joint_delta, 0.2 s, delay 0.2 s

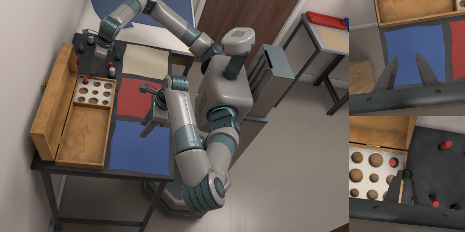R joints 109 28 -94 98 -87 88 -110, 654 -111 81, 25 -1 -97, -1 -100 1, 23. L joints 134 59 -91 133 -62 97 -105, 408 276 178, 24 -1 -97, 0 -100 0, 45. Torso joints 463. Base. Camera 510 915 1054, -19 -62 -76, -97 2 23

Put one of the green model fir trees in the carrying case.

R499433508481505503549497 B500500500
